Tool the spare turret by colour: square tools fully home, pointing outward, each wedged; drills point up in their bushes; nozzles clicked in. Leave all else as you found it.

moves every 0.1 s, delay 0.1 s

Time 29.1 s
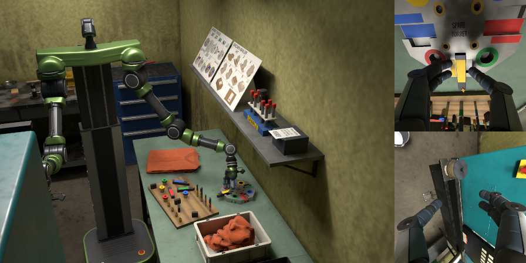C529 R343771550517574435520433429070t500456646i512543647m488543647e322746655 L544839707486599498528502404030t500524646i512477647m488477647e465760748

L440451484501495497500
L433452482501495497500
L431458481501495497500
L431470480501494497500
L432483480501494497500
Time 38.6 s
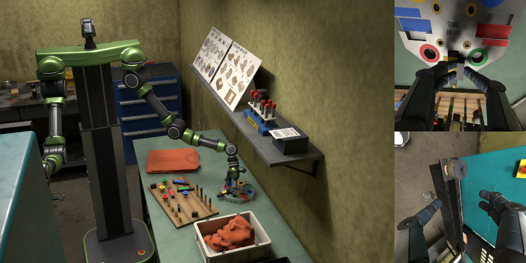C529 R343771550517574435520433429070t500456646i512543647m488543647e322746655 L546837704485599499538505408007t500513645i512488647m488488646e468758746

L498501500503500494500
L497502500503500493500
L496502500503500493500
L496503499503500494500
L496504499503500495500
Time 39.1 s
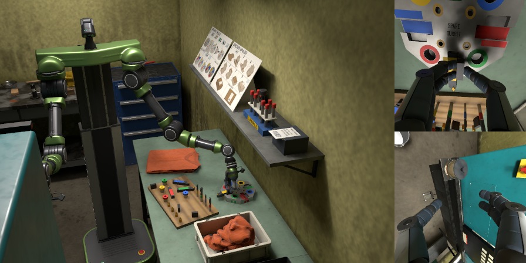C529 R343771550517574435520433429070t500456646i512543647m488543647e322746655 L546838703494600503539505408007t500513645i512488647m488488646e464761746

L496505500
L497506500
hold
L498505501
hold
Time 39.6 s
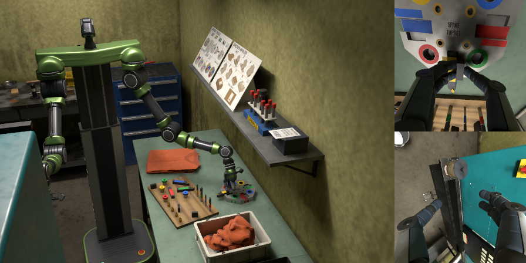C529 R343771550517574435520432429070t500456646i512543647m488543647e322746655 L546839703497600505539506408007t500513645i512488647m488488646e461763745

hold
L498501501497500499500t500493498i500506498m500506498
L498498501495500498500t500501500i500501500m500501500
L499495501495500498500t500502500i500499500m500499500
L499492501t500503500i500497500m500497500
L499488500i500497500m500497500
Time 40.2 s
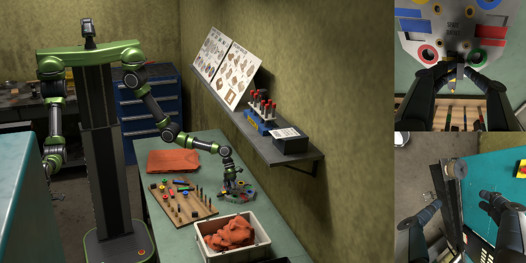C529 R343771550517574435520433429070t500456646i512543647m488543647e322746655 L545838703499600501539502408010t500514646i512487647m488487647e459764747

L499486499t500502500
L499489496
L500494493
L501499491m500499500
L501502492
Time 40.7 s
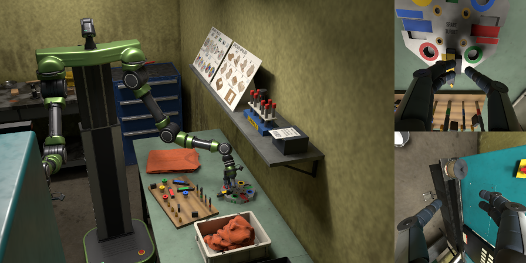C529 R343771550517574435520433429070t500456646i512543647m488543647e322746655 L546834702499600500539500408016t500517646i512484647m488484647e459764747

L500504496
L498506500
L496509503i500500499
L494513505
L494517504i500498500
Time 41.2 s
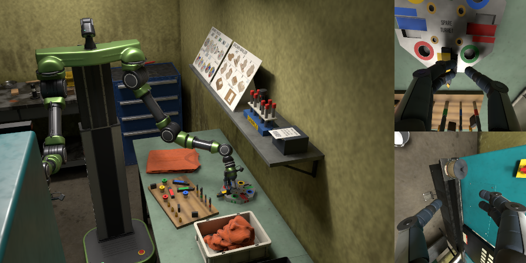C529 R343771550517574435520432429070t500456646i512543647m488543647e322746655 L546835700500600500539500408015t500517646i512485646m488485646e460763746

L494520503m500497501
L494521502i500496502m500496502
L494521501i500494503m500495503
L494521500i500493504m500493504
L494522500i500492505m500492505
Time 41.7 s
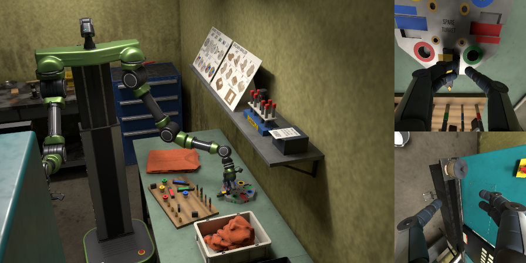C529 R342771550517574435520432429070t500456646i512543647m488543647e322746655 L545837701501600500539500408012t500517646i512488643m488488643e459764746

Li500491506m500491506
L494522500i500490506m500490506
Li500489507m500489507
Li500488507m500488507
Li500488507m500488507
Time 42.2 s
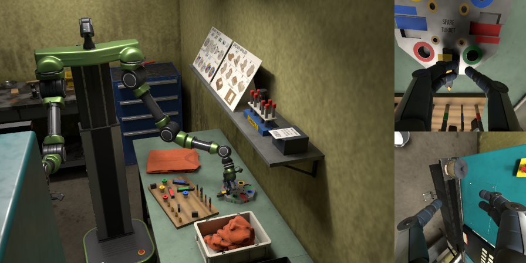C529 R342771550517574435519432429070t500456646i512543647m488543647e322746654 L545837701501600500539500408013t500517646i512487644m488487644e460763746

Li500487507m500488507
Lm500488507
L493523501i500487506m500487506
L496517499m500487506
L499509497i500487505
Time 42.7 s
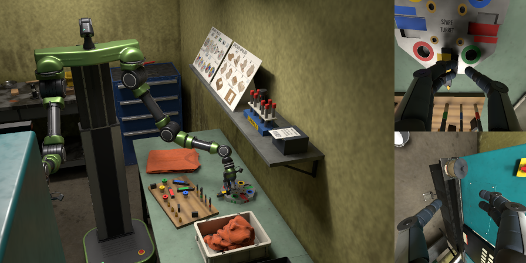C529 R342771550517574435519432429070t500456646i512543647m488543647e322746654 L546836700501600501539500408015t500517646i512485646m488485646e460763745

L500501497499501501500i500487505m500487505
L500495498i500489503
L500495501i500492502m500493502
L499495502i500496500m500496500
Li500506498m500502499
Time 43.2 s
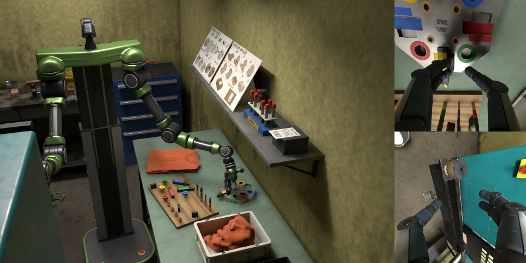C529 R343772550517574435520433429070t500456646i512543647m488543647e322746654 L547835698499600501538501408026t500517646i512473651m488474651e460763745

Li500510496m500508496
Li500509496m500509496
L499500500m500507497
hold
Li500501500
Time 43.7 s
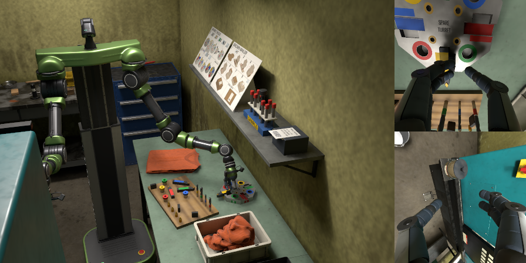C529 R343771550517574435520432429070t500456646i512543647m488543647e322746655 L546834699500600500538500408018t500517646i512482647m488481647e460763745

hold
L498498501t500505500i500496500m500497500
L496496501500501500500t500506500i500494500m500495500
L491491501500504500500i500495500
L479480502500511500500t500503500
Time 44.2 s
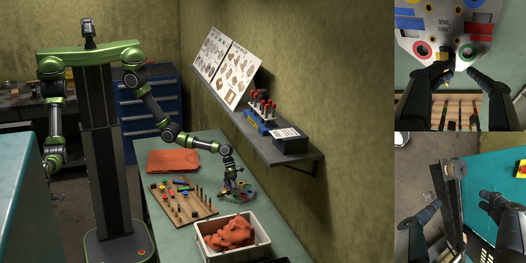C529 R343771550517574435520433429070t500456646i512543647m488543647e322746655 L546834699500600500538500407025t500522646i512479647m488480647e460763745

L465469503500520500500
L448461504500529500500
L435459505500536500500
L426467505499540500500
L423478505499543499500
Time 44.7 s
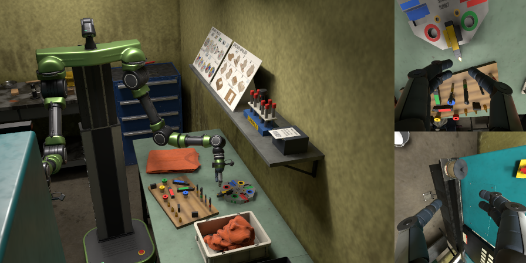C529 R343771550517574435520433429070t500456646i512543647m488543647e322746655 L527820700501600500501500400028t500524646i512478647m488478647e448770749

L422489505499543499500
L423497505499544499500
L423506505499543499500
L423514505499544498500
L423527506499543497500
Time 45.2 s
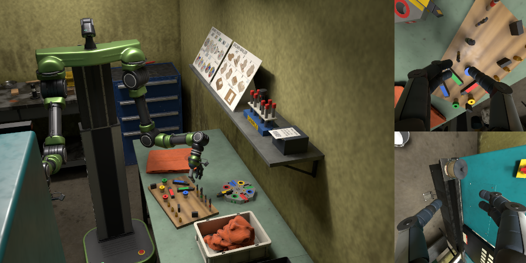C529 R343771550517574435520433429070t500456646i512543647m488543647e322746655 L493817701503600497439500421028t500524646i512478647m488478647e428776755

L426538506498542496500
L434543505499536498500
L447540504501529499500
L465530503502520501500
L481518502502512502500
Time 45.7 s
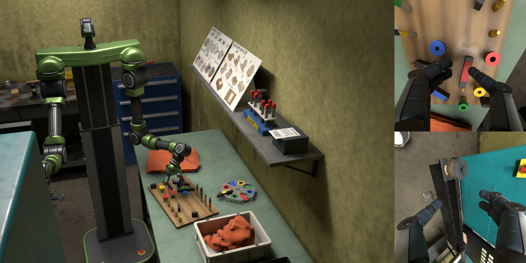C529 R343771550517574435520432429070t500456646i512543647m488543647e322746655 L466831703506600494407503462028t500524646i512478647m488478647e410778765

L492508501
hold
hold
hold
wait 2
L500500501
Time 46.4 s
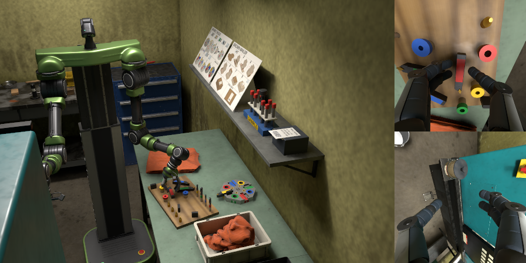C529 R343771550517574435520433429070t500456646i512543647m488543647e322746655 L461836704503600495404502472028t500524646i512478647m488478647e409778766

L501501501
hold
hold
hold
L500503501502500500500
L500507501503500501500
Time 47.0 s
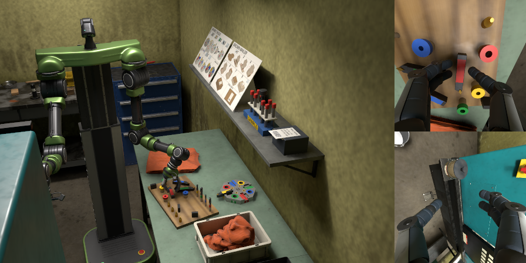C529 R343771550517574435520433429070t500456646i512543647m488543647e322746655 L461837704503600495404502472028t500524646i512478647m488478647e409778766

L500511501504500502500
L500514501503500503500
L500513500502500502500
L500510501
L500506501
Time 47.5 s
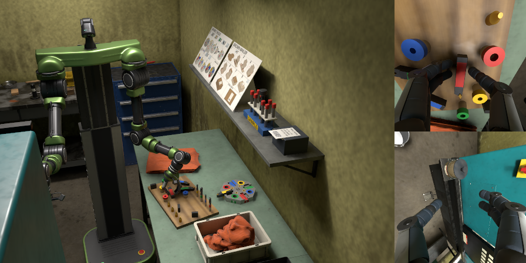C529 R343771550517574435520433429070t500456646i512543647m488543647e322746655 L461842704500600500404500472028t500524646i512478647m488478647e411778764

L500502501
hold
hold
Lt500495500i500505500m500506500
hold
Lt500495500i500505500m500506500
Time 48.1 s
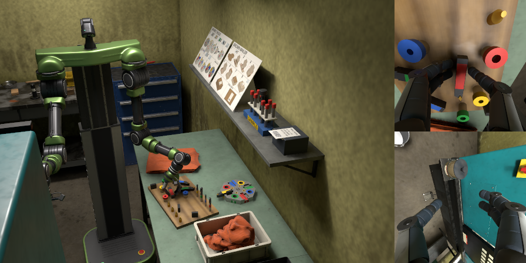C529 R343771550517574435520433429070t500456646i512543647m488543647e322746655 L461843704500600500404500472024t500522646i512480647m488480647e412778764

Li500505500m500506500
Lt500500499i500505500m500506500
Lt500501500i500505500m500501500
Lt500494498i500504499m500505498
L499499501t500483494i500509496m500511495
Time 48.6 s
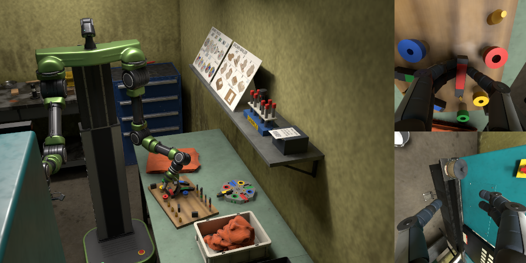C529 R343771550517574435520433429070t500456646i512543647m488543647e322746655 L461843704500600500404500472018t500521646i512486647m488485647e412778764

L499496501t500474488i500516492m500518492
L499491501499500499500t500473487i500519491m500520491
L499479501494500495500m500521490
L499468502488501490500
L499464503484507485500
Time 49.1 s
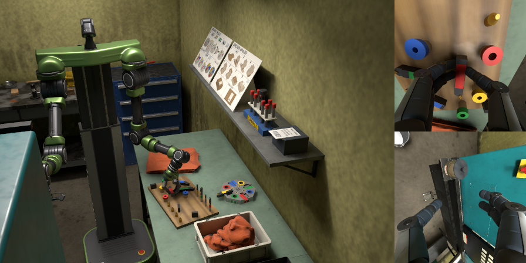C529 R343771550517574435520433429070t500456646i512543647m488543647e322746655 L461839704504600496404502472013t500517645i512486646m488486647e410778765

L500465504484514482500
L503476503488527479500
L505487502493538476500
L507495501500547476500
L508498501507552476500
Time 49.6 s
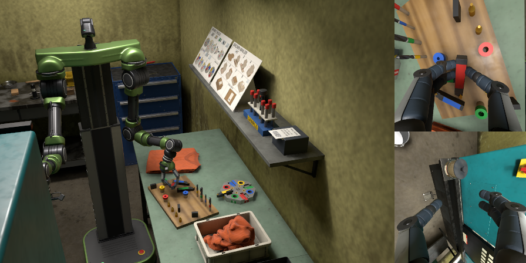C529 R343771550517574435520432429070t500456646i512543647m488543647e322746655 L462828704526592471404529505013t500517645i512486646m488486647e399776774

L509499500513553476500
L509499500516553476500
L509499500519553478500
L509498501521554480500
L510498500523554482500
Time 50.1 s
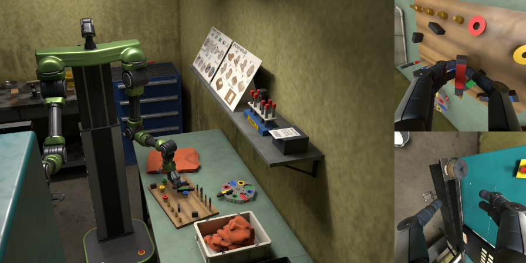C529 R343771550517574435520433429070t500456646i512543647m488543647e322746655 L467828703531588465454546576013t500517645i512486646m488486647e401776776

L510498500524554484500
L510498500524554487500
L510498500525555490500
L510498501525556493500
L510498500524557496500
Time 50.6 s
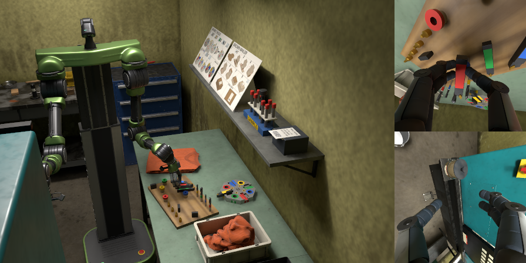C529 R343771550517574435520433429070t500456646i512543647m488543647e322746655 L471828703523594474538515591013t500517645i512486646m488486647e405777775

L510498500522558499500
L510499500521557503500
L510499501519551507500
L509499500516542509500
L506501500510529506500t500476489i500520491
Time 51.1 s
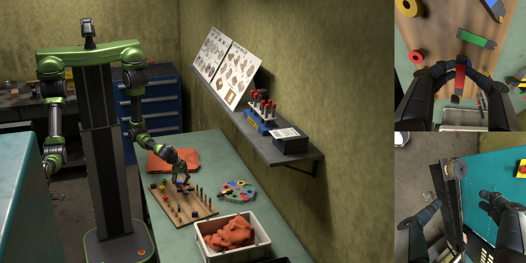C529 R343771550517574435520433429070t500456646i512543647m488543647e322746655 L476828703505600494595497532013t500517644i512486646m488486647e406777772

L503505501504517503500
hold
L499502502
hold
hold
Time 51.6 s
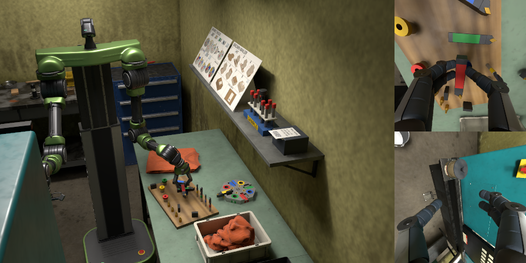C529 R343771550517574435520433429070t500456646i512543647m488543647e322746655 L477830703500600500599500512013t500517645i512486646m488486647e407777770

hold
L500498501
R500501501
R500504501e500504499 Le501505498
R499508502e500508499 Le502510498
R499512502e500513499 L500498501e502515497
R499515501e500516499 Le502518497
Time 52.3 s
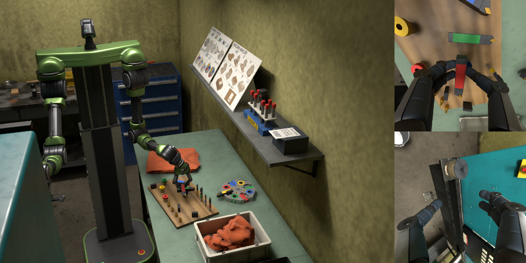C529 R343773550517574435520433429070t500456646i512543647m488543647e322748655 L477830703500600500599500512013t500517645i512486646m488486647e407779770

R500519501e500518499 Le503520497
R500521501e500521499 Le503523496
R500522501e500522499 Le504524495
R499523501e500523499 L499498501500501500500e504525495
R499523501e500523499 Le505525494
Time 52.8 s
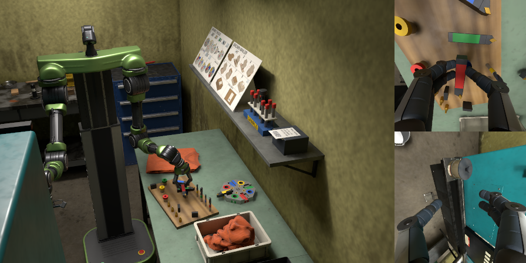C529 R343781550517574435520433429070t500456646i512543647m488543647e322757655 L477830703500600500599500512013t500517645i512486646m488486647e408788769

R499523501e500523499 Le505525494
R500521502e500522499 Le505524493
R500519502e501519499 L500499501e505521493
R500516501e500516499 Le505518494
R499513501e500512499 Le504514495
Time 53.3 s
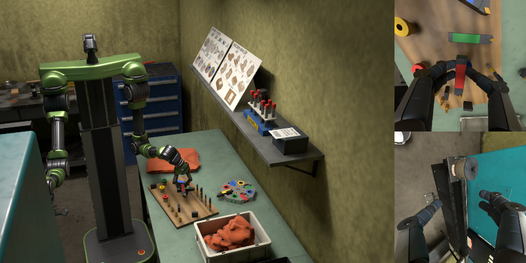C529 R343792550517574435520433429070t500456646i512543647m488543647e322767655 L477829703500600500599500511013t500517645i512486646m488486647e409798767

R499509501e500508499
Re500504499 Lm500522489
hold
hold
hold
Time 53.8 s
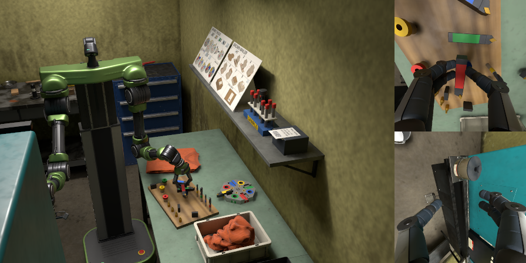C529 R343796550517574435520433429070t500456646i512543647m488543647e322771655 L477829703500600500599500511013t500517645i512486646m488486647e410803766

L503496501
L508491500500499500500
L521479500500497500500
L536467499499496500500
L554459499499495500500
L567458498499494500500
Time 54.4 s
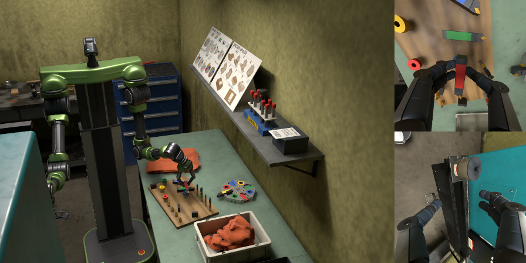C529 R343796550517574435520432429070t500456646i512543647m488543647e322771655 L483823703500600500599500514013t500517645i512486646m488486647e415803760

L575467498499493500500
L577479499498492500500
L577492499498492500500
L577501499497492500500
L578515498497492500500
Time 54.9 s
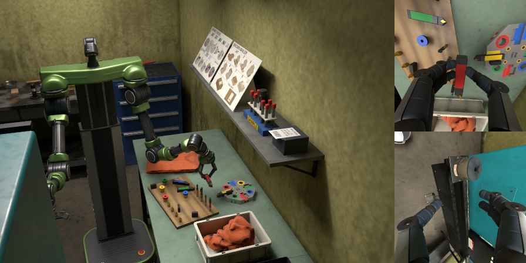C529 R343796550517574435520433429070t500456646i512543647m488543647e322771655 L516812701498600498597502525013t500517645i512486646m488486647e439797744

L577529498497492501500
L577542498497492501500
L574548498497492500500
L565548498497493499500
L553543499497495499500
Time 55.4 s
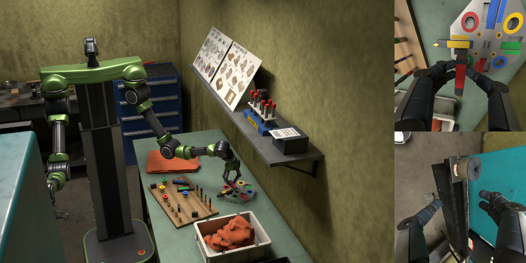C529 R343796550517574435520433429070t500456646i512543647m488543647e322771655 L551825700496600494593506536013t500517645i512486646m488486647e461785737

L534531499498497499500
L518518500499498499500
L505508499499499499500
Lt500477490
hold
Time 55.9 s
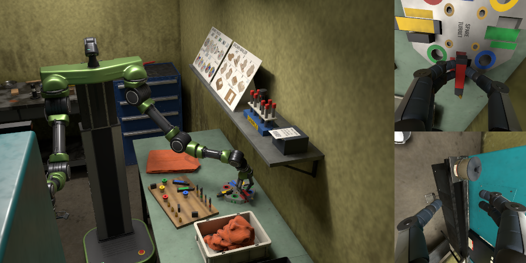C529 R343796550517574435520433429070t500456646i512543647m488543647e322771655 L566838699496600492591507541013t500517645i512486646m488486647e474774734

hold
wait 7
L498497500
hold
hold
L498497501500500499500
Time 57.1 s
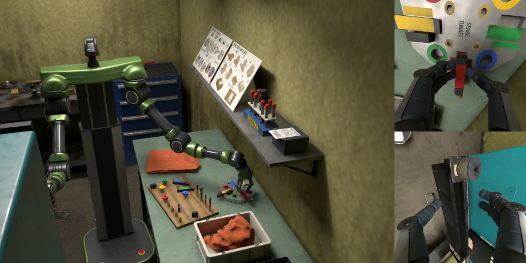C529 R343796550517574435520433429070t500456646i512543647m488543647e322771655 L566839699496600492591507541013t500517645i512486646m488486647e474774734

L496498501499501498500
L496499501499502497500
L496501501
L498501500
L498503500500500500500
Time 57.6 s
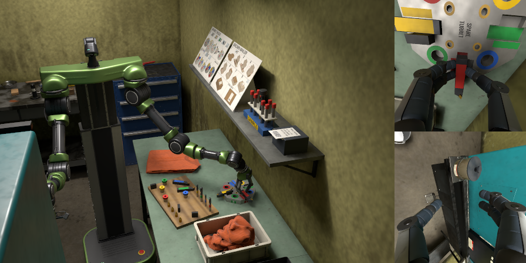C529 R343796550517574435520433429070t500456646i512543647m488543647e322771655 L566839699499600491592505539013t500517645i512486646m488486647e472776735

L499504501
L499504501
L498504502
L498501502
L497499503
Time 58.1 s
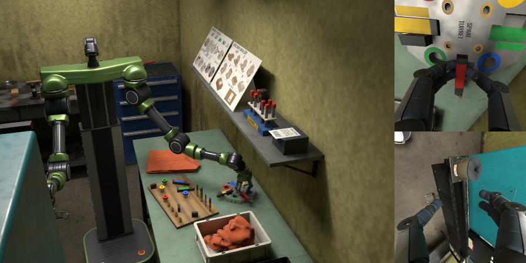C529 R343796550517574435520433429070t500456646i512543647m488543647e322771655 L566842699498600492592505539013t500517645i512486646m488486647e472776734

L497498504
L497498504
hold
hold
hold
L498499502t500488496i500510496m500512495
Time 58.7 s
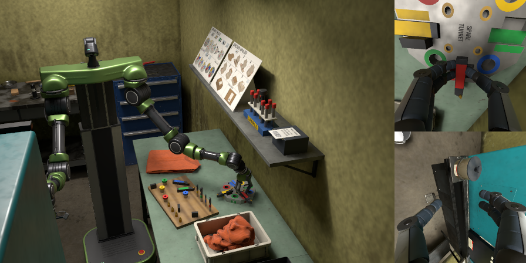C529 R343796550517574435520433429070t500456646i512543647m488543647e322771655 L565842700498600492592505539013t500517645i512486646m488486647e472777735

Lt500499500i500501500m500501500
Lt500501500i500498500m500498500
Lt500502499i500497500m500497500
Lt500503499i500496500m500496500
hold
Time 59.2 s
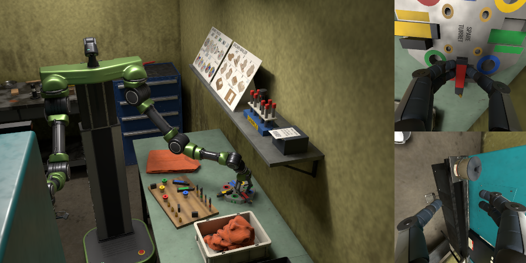C529 R343796550517574435520433429070t500456646i512543647m488543647e322771655 L565842700498600491592505539019t500520645i512484646m488484647e472777735

Li500497500m500498500
Lt500499500
Li500498500
L499498500
L498495500
L497490500i500498500m500498499
L492477499
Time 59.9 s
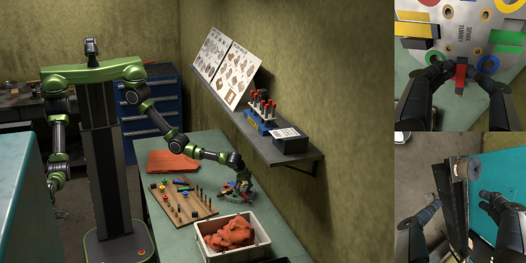C529 R343796550517574435520433429070t500456646i512543647m488543647e322771655 L565841700499600491592505539022t500521645i512480646m488481647e472777735

L485464496500501500500t500501501m500498500
L469452490501502500500
L452448485502503500500
L437452481502504499500i500500501
L427461478502505500500
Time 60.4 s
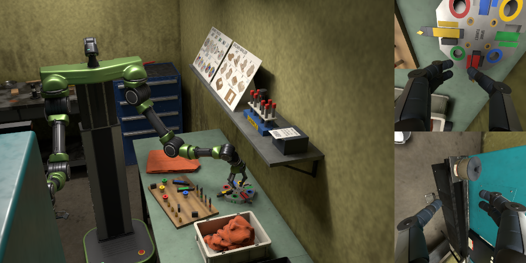C529 R343796550517574435520433429070t500456646i512543647m488543647e322771655 L553824696499600493593503537025t500522646i512479646m488479647e464782735

L423475476502505500500
L422486476502505500500
L422495476502505500500
L421499476502505501500
L421502476502505501500
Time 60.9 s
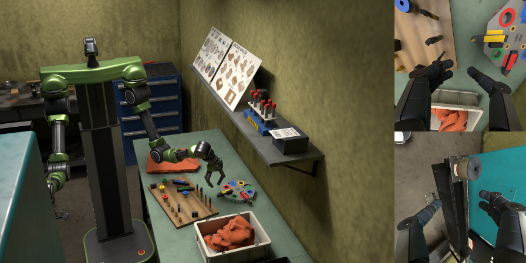C529 R343796550517574435520433429070t500456646i512543647m488543647e322771655 L519815686500600496595501530025t500522646i512479647m488479647e445793736

L422507475502505501500
L423519476502505500500
L425531476502505500500
L432540480502505501500
L443541483501504501500
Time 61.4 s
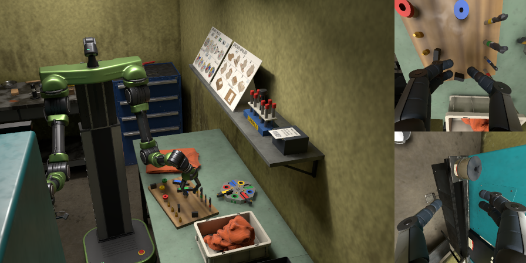C529 R343796550517574435520433429070t500456646i512543647m488543647e322771655 L485823675501600499597500523025t500522646i512479647m488479647e428799740

L462533489501503501500
L478521494
L491510498
hold
hold
